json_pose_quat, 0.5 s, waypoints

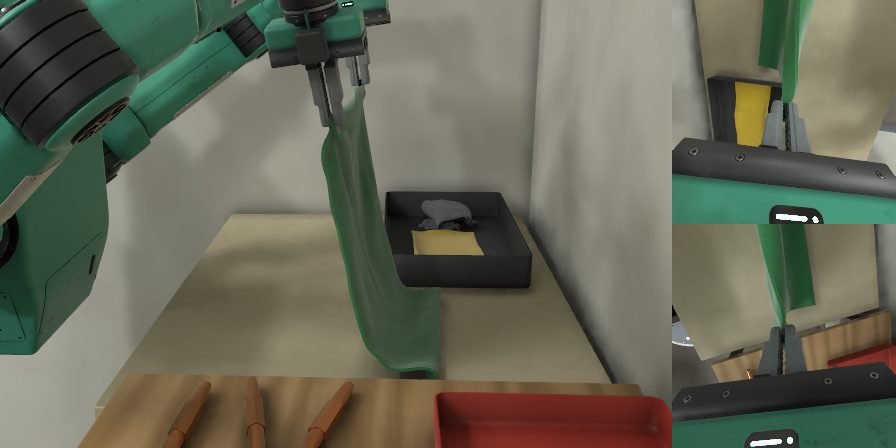R 529 -115 1142, 16 18 -97, 98 -12 14, 4. L 559 142 1160, 14 -11 -98, -98 11 -15, 5. Base. Camera 581 -1096 1290, -5 96 -28, 100 5 -1
{"right": {"position": [0.529, -0.115, 1.142], "rotation": [0.012, -0.738, -0.664, -0.123], "gripper": 0.004}, "left": {"position": [0.559, 0.142, 1.160], "rotation": [0.016, -0.662, 0.745, -0.085], "gripper": 0.005}, "base": [0.000, 0.000, 0.000]}

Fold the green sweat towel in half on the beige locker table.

{"right": {"position": [0.445, -0.106, 1.053], "rotation": [0.048, -0.740, -0.664, -0.094], "gripper": 0.000}, "left": {"position": [0.476, 0.152, 1.070], "rotation": [-0.012, -0.665, 0.745, -0.049], "gripper": 0.007}}
